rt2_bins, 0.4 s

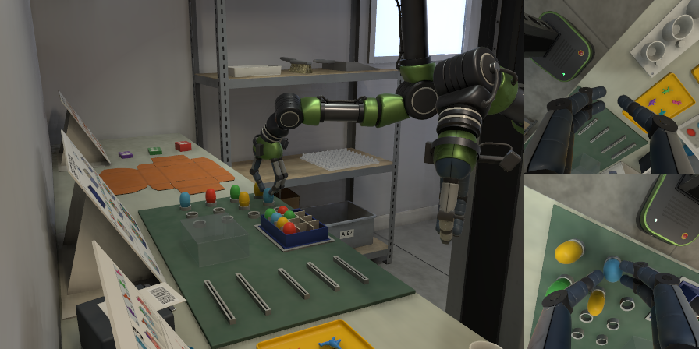R 381 -383 859, 0 0 -100, -50 87 0, 23, tips 0 -20 145, 12 20 147, -12 19 147. L 378 290 981, 0 0 -100, 77 64 0, 16, tips 0 17 146, 12 -16 146, -12 -16 146. Base. Camera 905 803 1266, -38 -88 -27, -92 40 -2

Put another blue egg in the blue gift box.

0 127 128 127 128 128 128 248 128 129 127 128 127 127 128 126 127 128 128 128 128 128 128 224 128 128 128 128 128 128 128 128 128 128 128 128
